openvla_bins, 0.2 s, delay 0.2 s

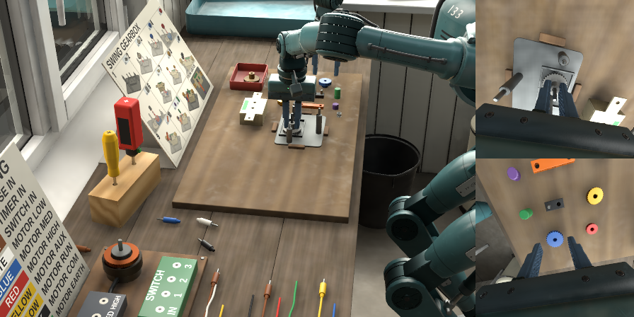R 238 -239 2055, 2 85 53, -98 -8 17, 46. L 133 -87 1865, 3 85 53, -98 -7 18, 15. Base. Camera 973, -2 -84 -54

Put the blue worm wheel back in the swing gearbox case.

128 133 131 128 128 127 13 128 126 127 128 128 128 62 128 128 128
